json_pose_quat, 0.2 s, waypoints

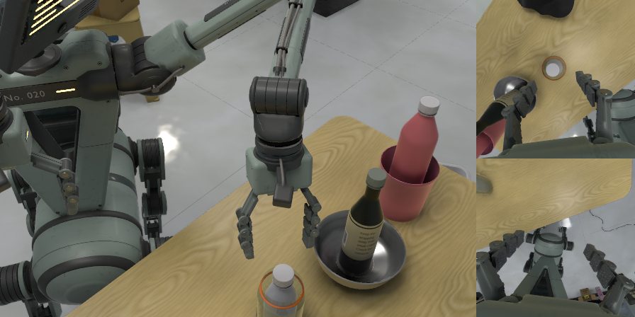R 481 10 1053, 0 0 -100, 0 -100 0, 116. L 523 357 946, 21 -1 -98, 0 -100 1, 82. Camera 968 192 1573, -71 16 -69, 22 97 0
{"right": {"position": [0.481, 0.010, 1.053], "rotation": [0.000, 1.000, 0.000, -0.001], "gripper": 0.116}, "left": {"position": [0.523, 0.357, 0.946], "rotation": [0.005, 0.994, -0.001, 0.108], "gripper": 0.082}}

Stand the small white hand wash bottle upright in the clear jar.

{"right": {"rotation": [0.000, 1.000, 0.000, 0.000]}, "left": {"position": [0.494, 0.349, 0.977], "rotation": [0.005, 0.994, -0.001, 0.107], "gripper": 0.116}}
